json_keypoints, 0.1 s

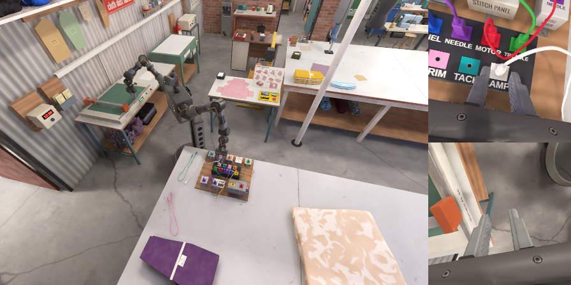R 437 -500 1082, 1 1 -100, -71 71 0, 27. L -16 760 984, 41 42 -81, 72 -69 0, 27. Base. Camera 502 1616 2391, -31 -58 -75, -88 48 -1
{"right": {"points": [436.6, -500.3, 1202.3, 453.9, -516.2, 1082.3, 421.0, -483.1, 1082.2]}, "left": {"points": [-65.2, 709.9, 1081.9, 0.7, 743.7, 984.6, -33.5, 776.6, 984.4]}, "base": [0.0, 0.0, 0.000]}

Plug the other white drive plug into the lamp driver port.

{"right": {"points": [436.5, -501.8, 1201.3, 453.8, -517.5, 1081.3, 420.9, -484.4, 1081.3]}, "left": {"points": [-73.3, 697.4, 1131.2, -8.4, 731.0, 1033.0, -42.0, 764.5, 1033.8]}}
